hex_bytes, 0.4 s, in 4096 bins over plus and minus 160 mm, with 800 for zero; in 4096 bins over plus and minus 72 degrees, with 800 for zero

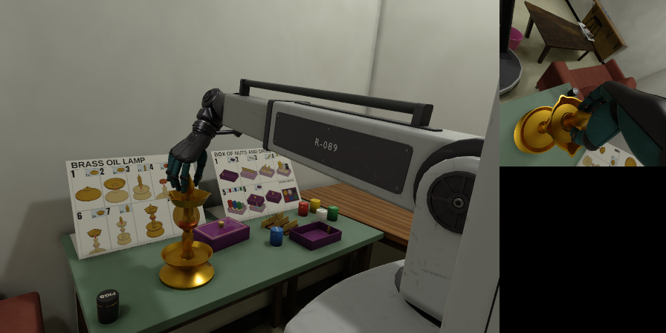R -144 233 764, -9 99 11, -48 5 -87, 37, tips 15 22 122, 21 74 123, 4 73 123, -12 74 119, -28 76 108. Base. Camera 493, 1 22 97, 100 -6 0

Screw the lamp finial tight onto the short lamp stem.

7FF7FA7FB8247DB5F1E6C80289480080078A80080076F8008007828017FA7867FD800800800
